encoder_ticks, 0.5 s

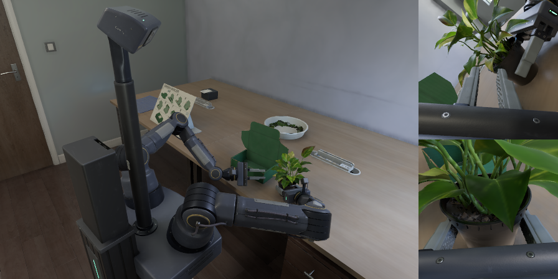R joints 52 79 46 72 22 40 58, 628 -194 37, 50 83 -24, 86 -51 0, 73. L joints 17 82 31 99 -52 -51 92, 560 -101 99, 65 -76 3, -41 -38 -83, 22. Torso joints 481. Base. Camera -381 -672 848, 63 62 -46, 70 -71 0
2637,2945,2575,2869,2295,2506,2704,73,2237,2983,2399,3173,1459,1469,3090,22,481,0,0,2048

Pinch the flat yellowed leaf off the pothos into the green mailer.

2634,2951,2568,2863,2291,2503,2705,70,2125,3021,2310,3025,1402,1399,2823,22,482,0,0,2048
